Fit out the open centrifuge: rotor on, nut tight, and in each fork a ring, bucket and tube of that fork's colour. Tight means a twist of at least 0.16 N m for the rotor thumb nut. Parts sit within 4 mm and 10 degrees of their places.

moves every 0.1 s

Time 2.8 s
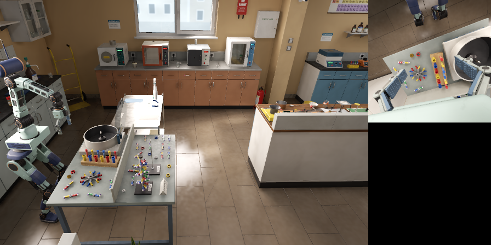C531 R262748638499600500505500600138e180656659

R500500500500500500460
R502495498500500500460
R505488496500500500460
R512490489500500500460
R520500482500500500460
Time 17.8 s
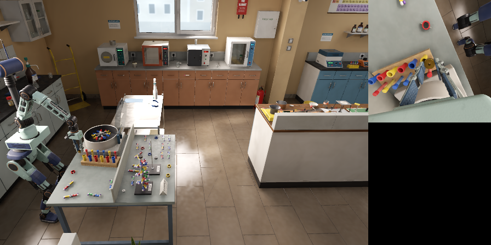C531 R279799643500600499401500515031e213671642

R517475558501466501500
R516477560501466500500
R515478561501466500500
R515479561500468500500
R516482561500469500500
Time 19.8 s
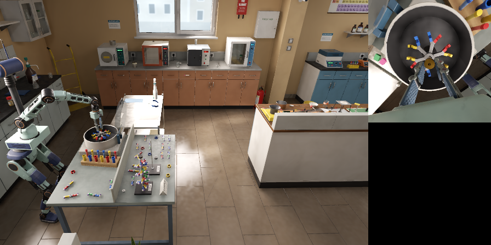C531 R301789707499600500450499414031e234686661

R504503496
R501503499
R500502500
hold
hold
R500501500
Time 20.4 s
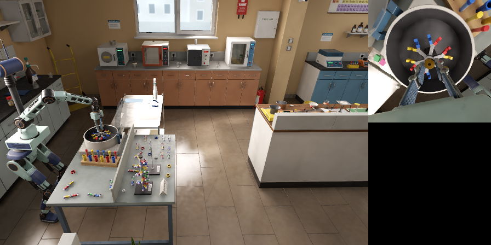C531 R302790706500600500450500414031e234687661

R500503500
R500505500
R500506500
R500500500
hold
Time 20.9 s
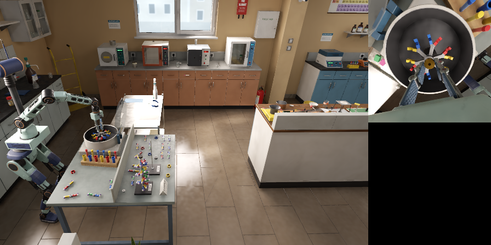C531 R302791706500600500450500414031e235687661

hold
hold
hold
hold
R500495500500499500500
R499491501
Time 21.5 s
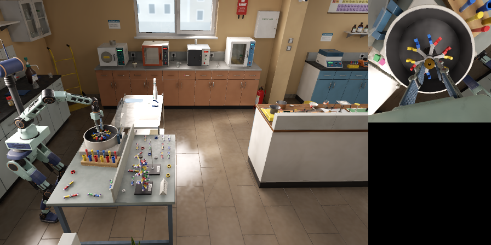C531 R302790706500600500450500413031e235687661

R493492507501500499500
R488496512
R490499509500500500500
R496500503
hold
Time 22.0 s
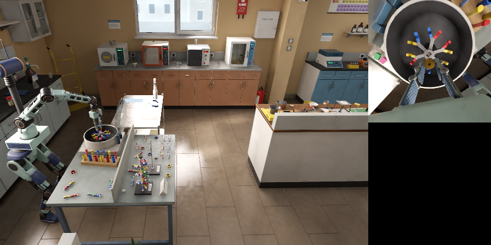C531 R298788710500600500450500413031e232684662

hold
R504500496
R508501491
R509503490
R506504494
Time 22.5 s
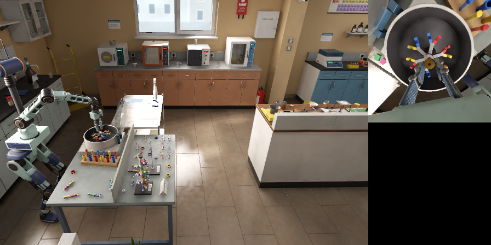C531 R301789706500600500450500413031e233686661

R504504498
R501503499
R500502500
hold
hold
R500501500
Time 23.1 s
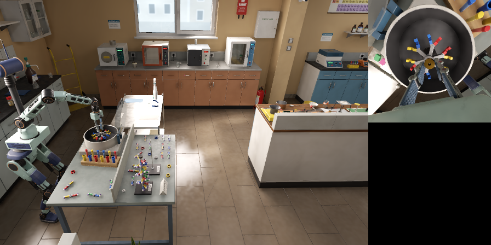C531 R302790706500600500450500413031e234687660

R500503500
R500505500
R500500500
hold
hold
hold
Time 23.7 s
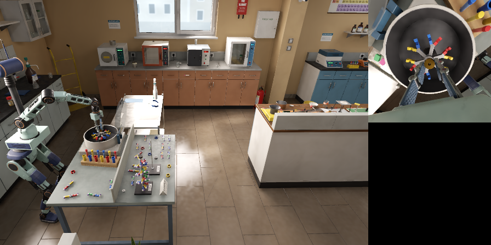C531 R302791706500600500450500413031e234687660

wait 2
R500495500
R499492501
R493493507
R488497513
R490499511499500500500
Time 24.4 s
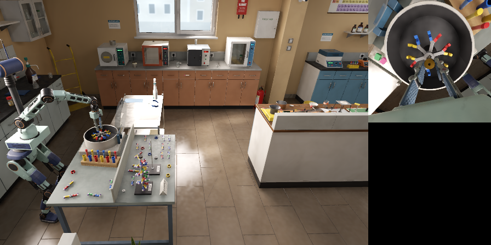C531 R299788709500600500450500413031e233685661

hold
hold
hold
R505500496
R509501491
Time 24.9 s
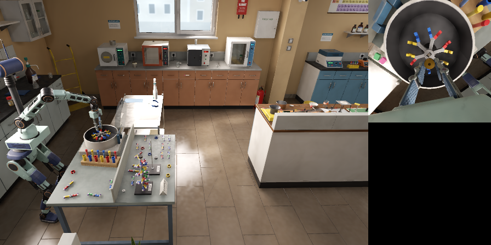C531 R299788709500600499450500413031e233685662

R509503490
R507503493
R504503497
R501503499
R500502500
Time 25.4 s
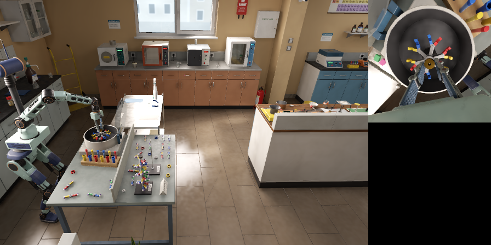C531 R302790706500600500450500413031e234687661

hold
hold
R500501500
R499503500
R499505500
R500506499
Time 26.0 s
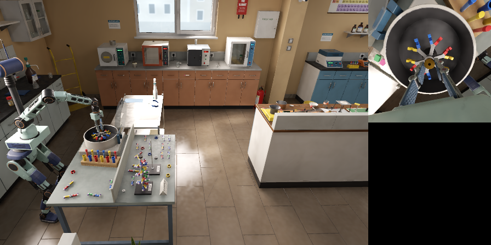C531 R302791707501600500450500413031e234687661

R500499499
hold
hold
hold
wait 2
R500496500501500500500
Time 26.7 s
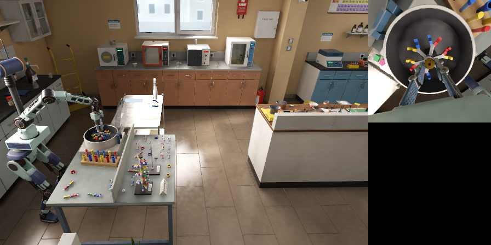C531 R302791706500600499450500413031e234687661

R498492501
R492493506
R488497512
R491500510
R496500504
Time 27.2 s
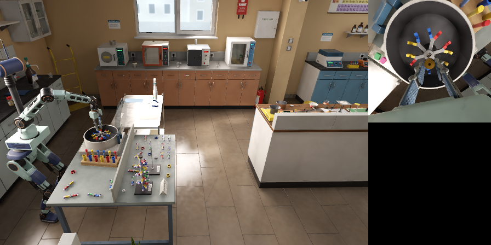C531 R298789710500600500450500413031e232685662

hold
hold
R505500496
R508501492
R508502491
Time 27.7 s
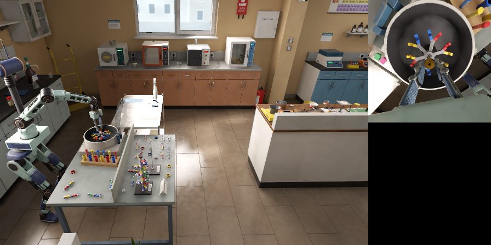C531 R300789708500600500450500413031e233685661

R506503494
R504503497
R501503499
R500502500
hold
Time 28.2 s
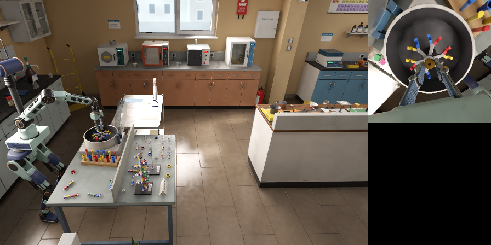C531 R302790706500600500450500413031e234687661

hold
hold
R500501500
R500503500
R500505500
R500506500
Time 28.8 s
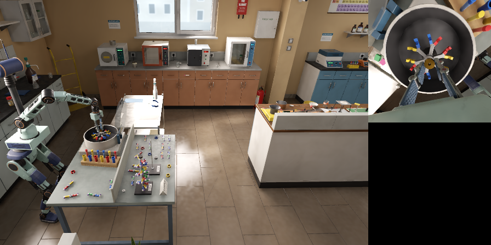C531 R302791706500600500450501413031e234687661

R500500500
hold
hold
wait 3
R500499501
R500498501
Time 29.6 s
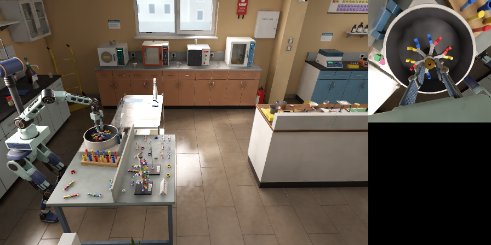C531 R302791706500600500450500413030e234687661

hold
R501499501
hold
hold
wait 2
R500501499
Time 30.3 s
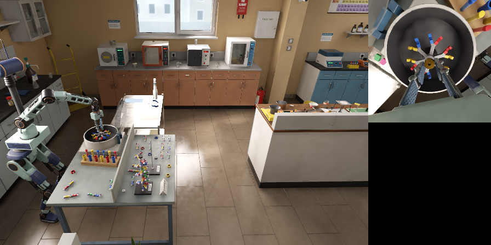C531 R302790707500600500450500413030e234687661

R500502499
R500503500
R500504500
R500505500
R500505500
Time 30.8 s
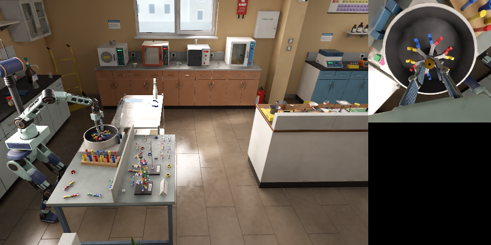C531 R302792707500600500450500413030e235688661

R500505500
R500504500
R500500500
hold
hold
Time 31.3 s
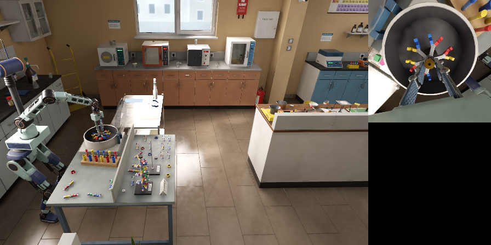C531 R302793707500600500450500413030e235688661

hold
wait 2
R500500500500522501500
R500500500501544501500
R500500500500552500500
R499500500500552500500
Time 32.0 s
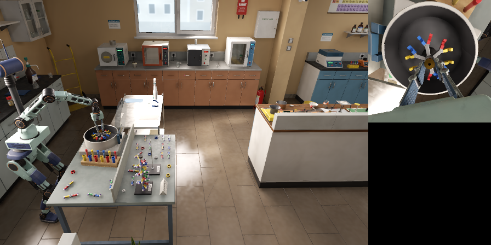C531 R302793707500600501414500449030e234686665

R499500500500552500500
R499500500500553501500
R499500500500553501500
R499500500501553500500
R499500500501553501500
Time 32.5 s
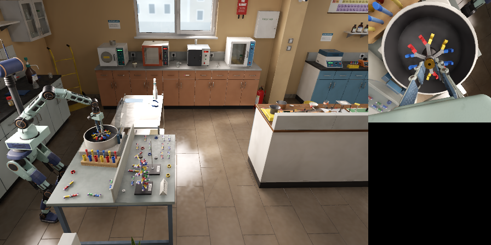C531 R302793707501600501410500544030e231683672

R499500500500552501500
R498500501500552501500
R498500501501552501500
R498500501501553501500
R498500501501553501500
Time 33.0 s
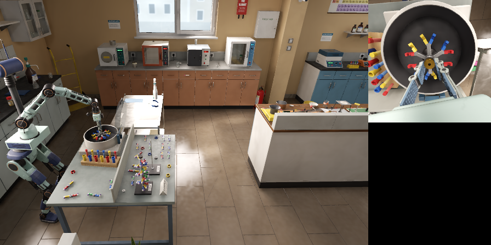C531 R303793706501600500487500599030e228682680

R498500501501552501500
R498500501501553501500
R498500502502553501500
R498500502502553501500
R498500502501552500500
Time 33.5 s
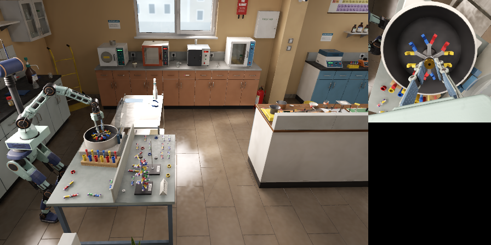C531 R303793706500600500576500565030e226683687

R498500502501552500500
R498500502501553500500
R498500502501553500500
R498500503501552500500
R499500503501548500500
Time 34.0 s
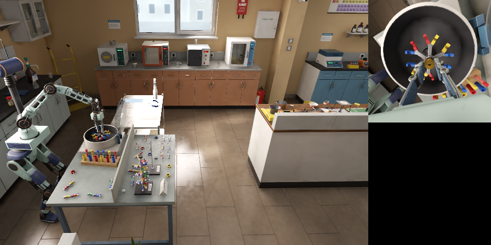C531 R302793706500600500597500474030e224684694

R499500503501531500500
R499500503500511500500
hold
hold
R500500500500500500500
hold
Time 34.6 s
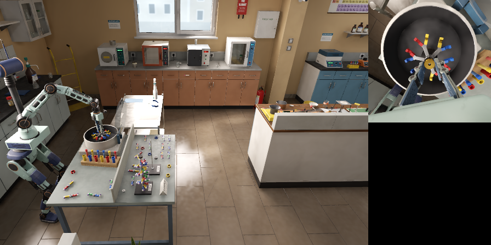C531 R302793706500600499585500448030e224685697

hold
hold
R499500502500496500510
R499500502500490500509
R499500502500472500500
R500500500500454500500
